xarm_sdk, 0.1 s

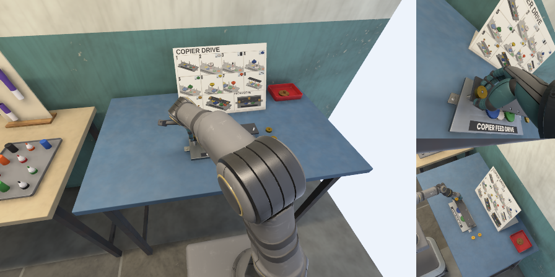R 515 120 75, -1 0 -100, 92 -38 -1, 31, tips 13 17 104, 20 61 105, 5 61 105. Base. Head -9 47. Camera 18 146 574, 68 -11 -73, -16 -99 0
arm.set_servo_cartesian([515.0, 120.5, 75.1, -179.1, 0.1, 67.4])
arm.set_gripper_position(328)
arm.move_thumb(12.6, 17.3, 104.5)
arm.move_index(20.1, 60.9, 104.9)
arm.move_middle(5.1, 61.2, 105.2)
base.move(0.0, 0.0, 0.0)
head.move(-9.2, 46.6)

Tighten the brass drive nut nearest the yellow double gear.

arm.set_servo_cartesian([517.5, 119.7, 76.9, -179.7, -0.4, 96.4])
arm.set_gripper_position(331)
arm.move_thumb(12.7, 17.0, 104.5)
arm.move_index(20.0, 61.4, 105.0)
arm.move_middle(5.0, 61.1, 105.3)
base.move(-0.1, 0.1, 0.0)
